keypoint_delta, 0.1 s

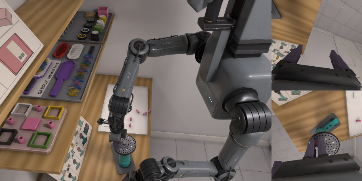R -55 961 652, 0 100 1, 22 -1 98, 13. L -10 971 398, -46 88 -12, 13 -6 -99, 94. Base. Camera 1175, 3 67 74, 100 -4 0

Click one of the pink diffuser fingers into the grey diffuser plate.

R501507501502500511497500487 L500500500 B500500500
